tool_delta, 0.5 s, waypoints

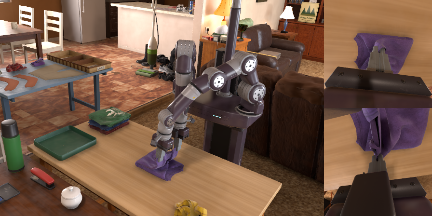R 116 815 1356, -1 100 1, -77 -1 64, 4. L 26 815 1252, -11 99 7, -75 -13 65, 4. Base. Camera 1711, 2 40 91, 100 -5 0

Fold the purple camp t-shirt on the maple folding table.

R502487537493500500501 L500477534489501499496 B500500500
